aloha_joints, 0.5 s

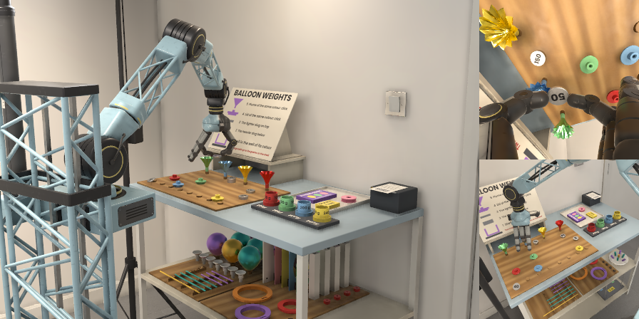R joints 5 45 28 80 -21 58 -113, 832 167 115, 3 3 -100, -75 66 0, 27, tips 0 -28 158, 30 108 170, 0 23 159, -30 103 173. Torso joints 451. Camera -1036 -1296 584, 79 57 -20, 58 -81 -1
[0.096, 0.777, 0.488, 1.397, -0.367, 1.018, -1.966, 0.18, 0.000, -0.028, 0.158, 0.030, 0.108, 0.170, 0.000, 0.023, 0.159, -0.030, 0.103, 0.173, 0.451]

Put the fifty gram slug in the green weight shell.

[0.266, 0.642, 0.489, 1.593, -0.321, 0.960, -2.011, 0.08, 0.000, -0.022, 0.155, 0.030, 0.109, 0.170, 0.000, 0.012, 0.155, -0.030, 0.108, 0.170, 0.451]
